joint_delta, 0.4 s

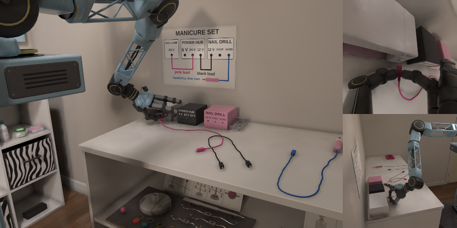R joints -1 82 46 93 54 -78 -1, 801 277 41, 67 -36 -65, 12 -81 57, 6, tips 0 -17 158, 30 108 170, 0 12 160, -30 95 176. Torso joints 656. Base. Camera -128 -655 420, 70 66 -27, 68 -73 -4

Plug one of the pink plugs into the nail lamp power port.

R492508500477504495484494t500516491i500500500m500475483 B500500500
